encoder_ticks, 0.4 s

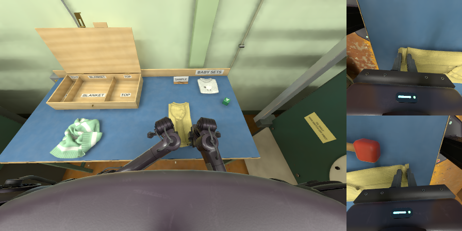R joints -16 -2 -17 117 21 -99 -95, 351 -105 18, 0 18 -98, -100 -1 0, 15. L joints 9 6 -56 101 83 -107 -115, 351 1 18, 0 -18 -98, 100 1 0, 15. Torso joints 768. Base. Head 0 57. Camera 121 0 665, 54 0 -84, 0 -100 0
1862,2025,1852,3375,2284,917,967,15,2152,2119,1413,3196,2995,835,739,15,768,0,0,2048,2048,2700

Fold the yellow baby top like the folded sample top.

1871,2019,1858,3363,2282,918,964,7,2151,2108,1426,3184,2996,841,728,7,767,0,0,2048,2048,2700
